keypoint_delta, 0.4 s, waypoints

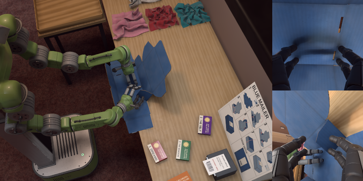R -126 1549 884, 55 32 77, 16 87 -47, 56, tips 19 -35 147, 18 36 146, -18 34 147, -18 -36 146. L -176 1619 1036, 10 99 2, -25 1 97, 100, tips 19 58 147, 18 -58 147, -18 -58 147, -18 58 147. Base. Camera 2398, -8 86 50, 100 9 0

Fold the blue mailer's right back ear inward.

R491508547501518500500519482t500500500i500501500m500500500r500500500 L499505500498500505500500496t500499500i500498500m500500500r500500500 B500500500
